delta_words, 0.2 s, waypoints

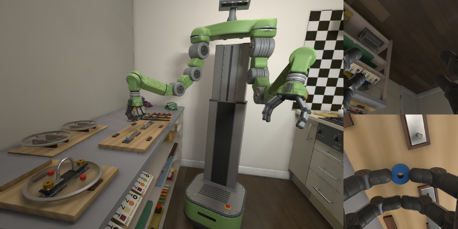R -217 263 980, 0 100 1, 90 0 -43, 17, tips 18 -16 131, 18 16 131, -18 6 130, -18 -6 130. L 425 147 603, -27 94 -20, 60 0 -80, 96, tips 18 56 147, 18 -56 147, -18 -56 147, -18 56 147. Base. Camera 344, 1 22 98, 100 -3 0

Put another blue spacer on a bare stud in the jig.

R right 9 down 3 near 50 tipaway 0 close 16t500503499i500496498m500497498r500503498 L right 0 open 1t500500500i500499500m500499500r500501500 B500500500
